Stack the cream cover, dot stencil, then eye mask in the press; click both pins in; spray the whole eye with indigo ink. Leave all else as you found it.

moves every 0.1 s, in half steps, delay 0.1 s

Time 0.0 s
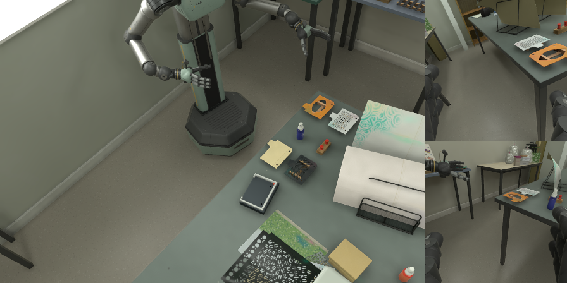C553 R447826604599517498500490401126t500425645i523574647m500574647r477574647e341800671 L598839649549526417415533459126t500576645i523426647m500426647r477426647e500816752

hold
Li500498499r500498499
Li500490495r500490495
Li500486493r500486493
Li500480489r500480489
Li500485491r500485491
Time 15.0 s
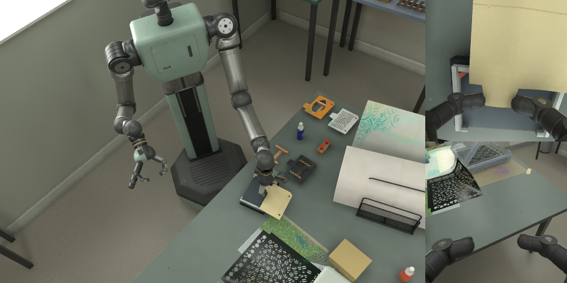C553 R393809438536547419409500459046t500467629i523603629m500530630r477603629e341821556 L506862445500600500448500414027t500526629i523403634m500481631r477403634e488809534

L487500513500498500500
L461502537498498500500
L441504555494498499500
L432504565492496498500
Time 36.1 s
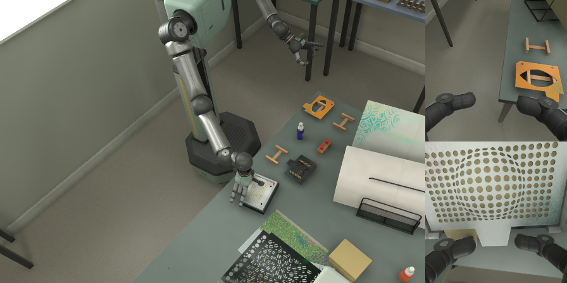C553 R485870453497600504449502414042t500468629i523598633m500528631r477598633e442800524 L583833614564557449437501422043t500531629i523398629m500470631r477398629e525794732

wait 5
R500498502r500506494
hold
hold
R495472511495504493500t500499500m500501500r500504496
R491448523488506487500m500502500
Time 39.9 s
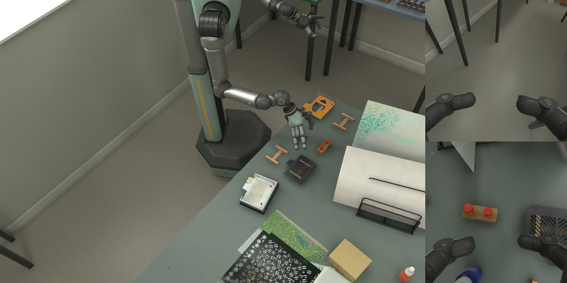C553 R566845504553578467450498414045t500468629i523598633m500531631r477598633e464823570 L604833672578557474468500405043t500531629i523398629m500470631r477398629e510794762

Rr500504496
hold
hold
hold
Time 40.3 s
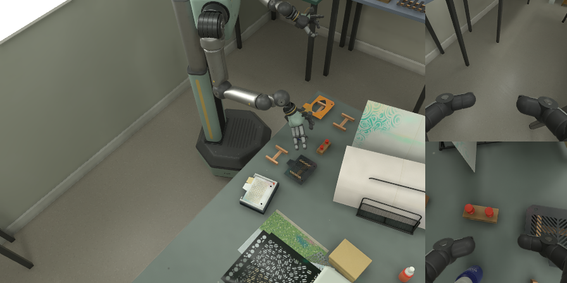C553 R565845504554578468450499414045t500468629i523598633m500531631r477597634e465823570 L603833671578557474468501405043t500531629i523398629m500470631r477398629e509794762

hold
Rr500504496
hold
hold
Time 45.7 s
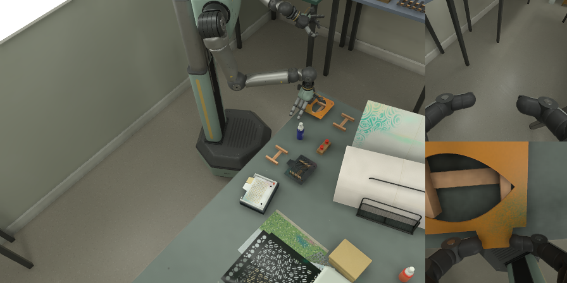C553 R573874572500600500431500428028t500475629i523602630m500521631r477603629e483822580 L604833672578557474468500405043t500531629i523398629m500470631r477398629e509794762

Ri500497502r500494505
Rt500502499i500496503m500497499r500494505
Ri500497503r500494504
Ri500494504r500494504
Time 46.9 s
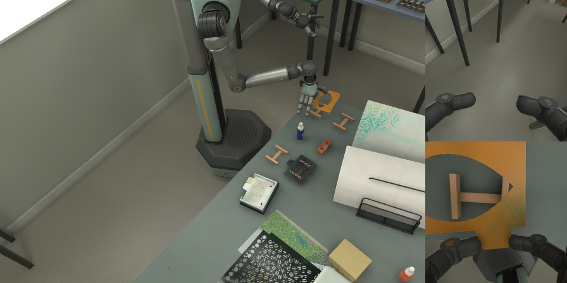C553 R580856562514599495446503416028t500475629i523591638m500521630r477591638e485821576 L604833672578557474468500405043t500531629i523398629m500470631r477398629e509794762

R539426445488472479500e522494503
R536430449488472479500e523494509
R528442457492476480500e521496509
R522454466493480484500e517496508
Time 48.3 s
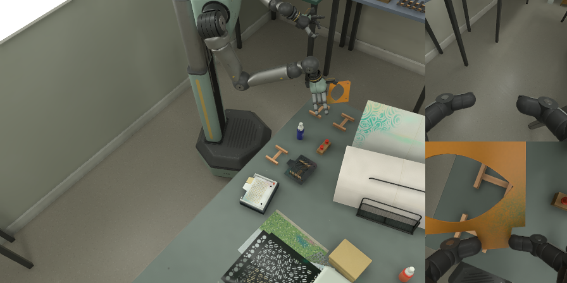C553 R587837544534593490467501406028t500475629i523591638m500521630r477591638e486820573 L604834666577557471465500406043t500531629i523398629m500470631r477398629e512794757

R494500490502500498500 B491470446
R495500495 B489465437
B487463432
B487461429
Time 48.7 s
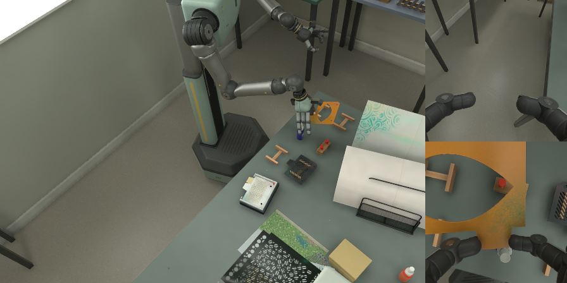C553 R564838515533593486454503411028t500475629i523591638m500521630r477591638e471820562 L598833634572557461452500412043t500531629i523398629m500470631r477398629e521794740

B487462430
B488465436
B490469442
B492474452
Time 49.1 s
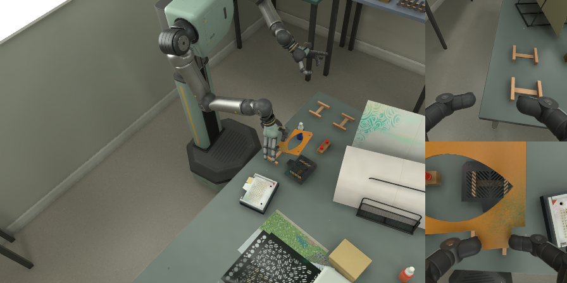C553 R524838482529593479436503423028t500475629i523591638m500521630r477591638e443820547 L582833591562557447435501424043t500531629i523398629m500470631r477398629e529794711

B494481465
B497489480
hold
hold
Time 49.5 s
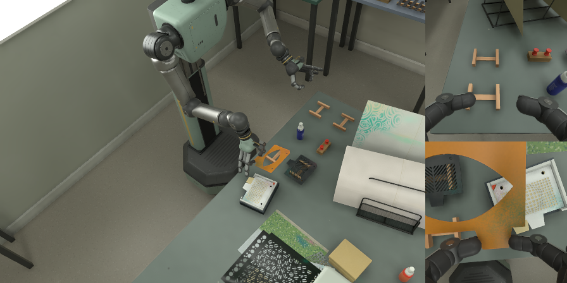C553 R500838468527593476428503431028t500475629i523591638m500521630r477591638e427820542 L570833570556557440427501432043t500531629i523398629m500470631r477398629e531794695

hold
hold
hold
hold
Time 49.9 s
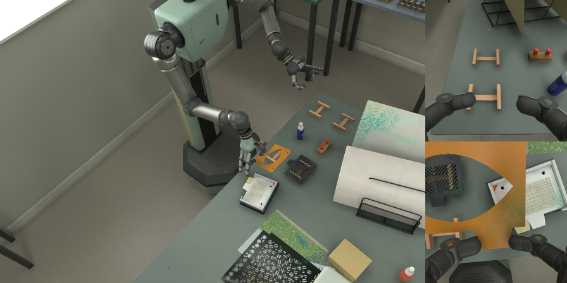C553 R502838469526593476428502431028t500475629i523591638m500521630r477591638e427820542 L572833571556557440427500432043t500531629i523398629m500470631r477398629e531794695

hold
hold
hold
R499518475507492508500
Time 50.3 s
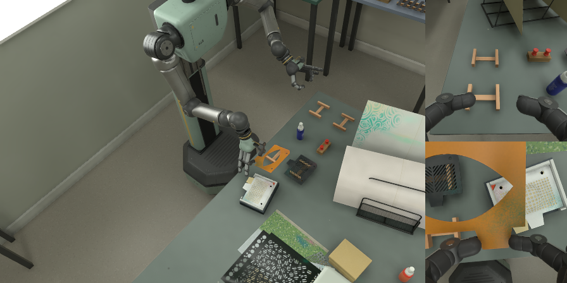C553 R501838469527593476428503431028t500475629i523591638m500521630r477591638e427820542 L571833570556557440427500432043t500531629i523398629m500470631r477398629e531794695

R499538449511486517500
R501552429514482519500
R501560420516482522500
R503560423516482522500
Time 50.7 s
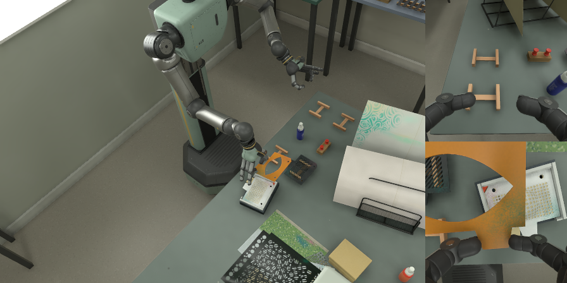C553 R501845459518597485435500424028t500475629i523591638m500521630r477591638e434816534 L571833571556557440427500432043t500531629i523398629m500470631r477398629e531794695

R500556426514480519500
R499546438511482517500
R500534453509488514500
R497520475504494509500
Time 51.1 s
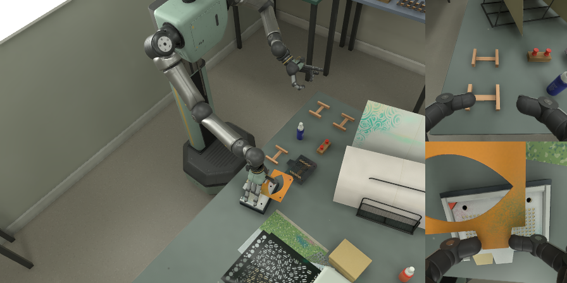C553 R502859442502600499447500415028t500475629i523591638m500521630r477591638e444799512 L571833570556557440427500432043t500531629i523398629m500470631r477398629e531794695

R497506493502498502500
hold
R498496502
hold
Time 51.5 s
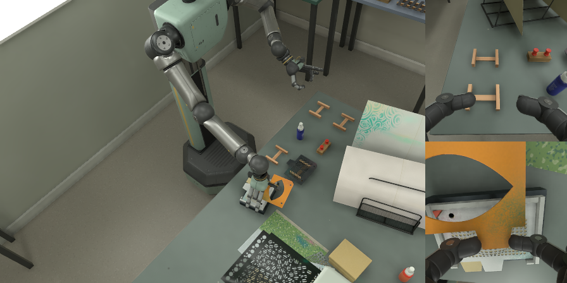C553 R502861440500600500448500414028t500475629i523591638m500521630r477591638e445797510 L571833570556557440427500432043t500531629i523398629m500470631r477398629e531794695

R498498502
R485500505498500500500
R456504513497500497500
R430508519495500497500
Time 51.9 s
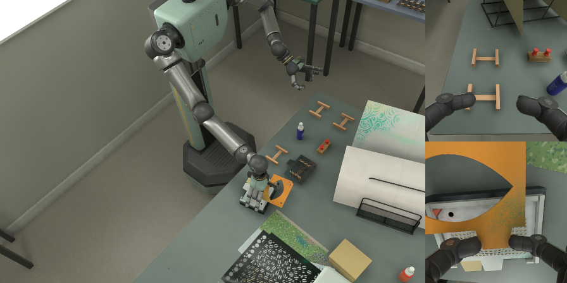C553 R501861440500600500448500414028t500475629i523591638m500521630r477591638e444799511 L571833570556557440427500432043t500531629i523398629m500470631r477398629e531794695

R417510523493500496500
R420514521495500497500
R437522517496500499500
R459526511499500504500
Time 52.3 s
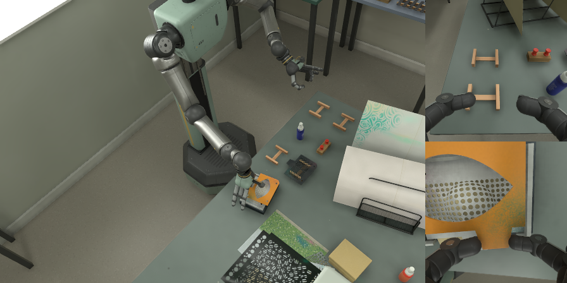C553 R483864445503600495448497414028t500475629i523591638m500521630r477591638e430813523 L571833571556557440427501432043t500531629i523398629m500470631r477398629e531794695

R481526504
R496518499502500502500
R502508498
R502502498
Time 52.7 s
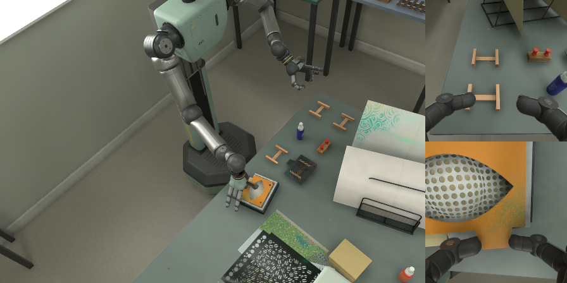C553 R480869446501600495449496414028t500475628i523591638m500521630r477591638e428813523 L571833570556557440427500432043t500531629i523398629m500470631r477398629e531794695

R500504502498500498500
R500504502499500496500
R498504502499500494500
R498502502499500496500t500501500m500499500
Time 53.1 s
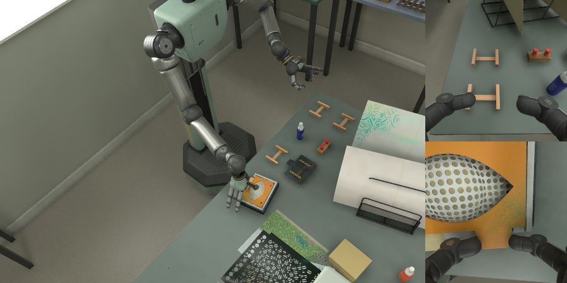C553 R480870445502600495448496414028t500475629i523591638m500521630r477591638e428813524 L571833570556557440427500432043t500531629i523398629m500470631r477398629e531794695

Rt500501500m500500501
R498498500t500499500m500501500
hold
Rt500498500m500502500
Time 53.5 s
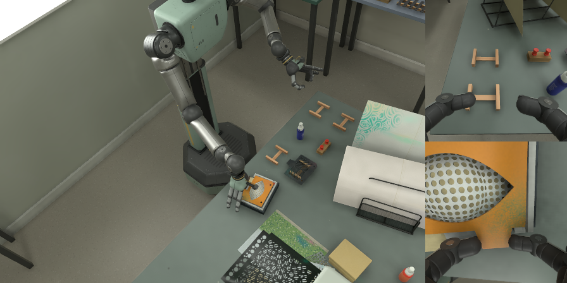C553 R480870446504600494448497414029t500475629i523591638m500521630r477591638e428814525 L571833571556557440427500432043t500531629i523398629m500470631r477398629e531794695

Rt500498500m500502500
Rt500494501m500505500
Rt500492501i500506496m500507500r500506496
Rt500492501i500509494r500508494
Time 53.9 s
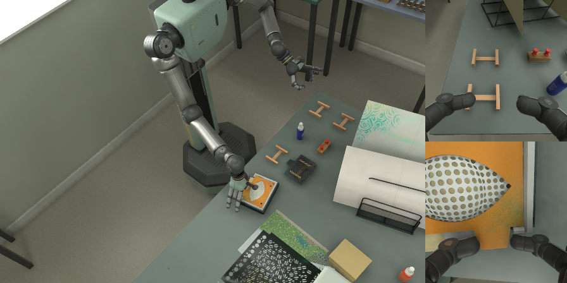C553 R480871445504600494448497414033t500473629i523591638m500523630r477591638e428814525 L571833570556557440427500432043t500531629i523398629m500470631r477398629e531794695

Rt500493501i500509493r500509493
Ri500506495r500506495
Rt500497500i500503497r500504496
Rt500499500r500502498
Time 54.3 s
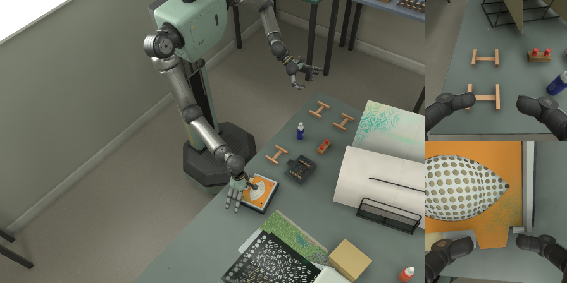C553 R480870445504600494448497414046t500466629i523599633m500529630r477600632e428814525 L571833570556557440427500432043t500531629i523398629m500470631r477398629e531794695

hold
hold
Rt500501500r500501499
hold
Rt500502500
Rt500502500
Rt500503500
R498498502
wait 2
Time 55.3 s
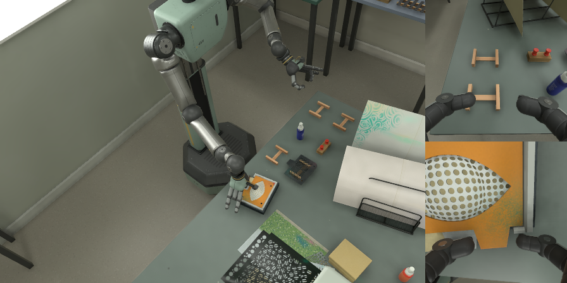C553 R480870445504600494448497414044t500468629i523599633m500529630r477602629e428814525 L571833570556557440427500432043t500531629i523398629m500470631r477398629e531794695

Lt500504505m500496504
Lt500516514m500483513
Lt500533517m500467516
Lt500539511m500463511
Lt500529504m500477504
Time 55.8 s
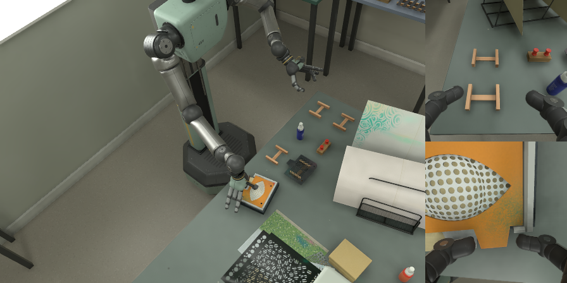C553 R480870446504600494448497414043t500468629i523599633m500529630r477602629e428814525 L571833570556557440427500432087t500551644i523398629m500446646r477398629e531794695

Lt500517499m500486499
Lt500507499
Lm500496500
R498496502 Lt500498500m500502500
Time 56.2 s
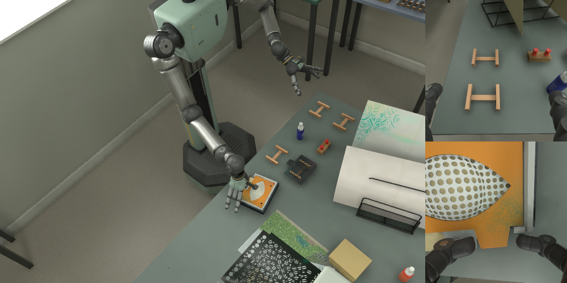C553 R480870446504600494448497414043t500468629i523599633m500529630r477602629e428814525 L571833570556557440427500432126t500575645i523398629m500426646r477398629e531794695

R490482506497502495500 L503498505500498500500t500494500m500507500
R483464511492504490500 L510500512500496500500t500491500m500510500
R483464513487510485500 L515500518502494502500t500490500m500510500
R487474512482514480500 L516500520502492502500t500490500m500511500
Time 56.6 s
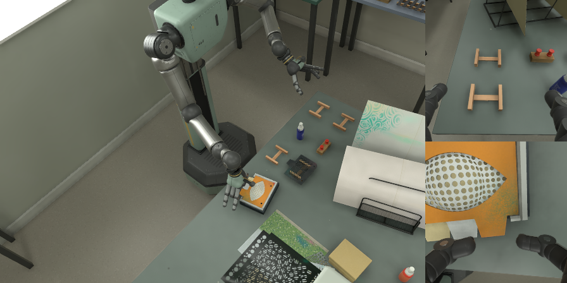C553 R478865447509599490446496416043t500468629i523599633m500529630r477602629e427816529 L573833572557558441428500431116t500568645i523398629m500434647r477398629e531794696

R490484508480514477500 L520500521502492502500t500492500m500511500
R493488505480514477500 L524500522502492502500t500493500m500512500
R493490505480516477500 L525500524502490502500t500494499m500511500
R493490505480516477500 L525502524502490502500t500494499m500512500
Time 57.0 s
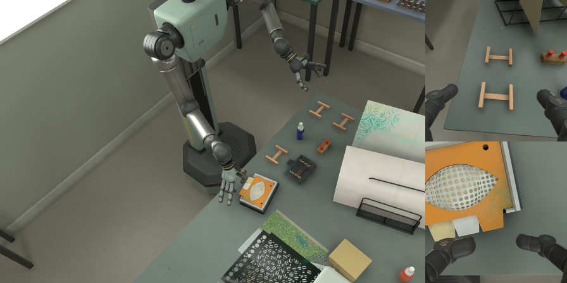C553 R477861448525593472435495424043t500468629i523599633m500529630r477602629e423822545 L579834577560560446433500425091t500558646i523398629m500449647r477398629e532791698

R492488507480514477500e488510555 L525500524502490502500t500493499m500512500e509486506
R492488507481514475500e489508557 L525500526502490502500t500492500m500512500
R492484507481514475500e495504560 L523500524501490504500t500491500m500512500
R490476508478514477500 L523502524501490504500t500491500m500512500e491506502
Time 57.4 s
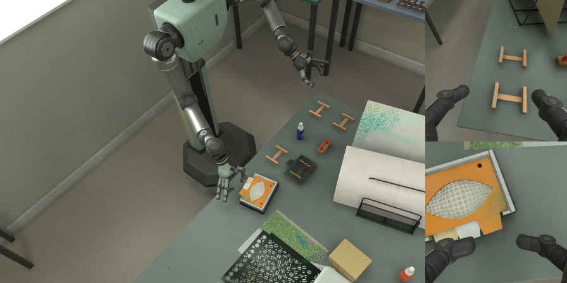C553 R476858449537582456426497433043t500468629i523599633m500529630r477602629e421823558 L585835583562562452439499421070t500550645i523398629m500463647r477398629e534788699

R485458511478512479500e484502556 L522500523502492502500t500491500m500512500e477520501
R482440517482510482500e466504542 L518500520502492502500t500491500m500512500e472526498
R477424520483506484500e463502531 L515500516502492500500t500491500m500505500e477522495
R475416519485502486500e468500524 L513500513502494500500t500490500m500505500e483518494
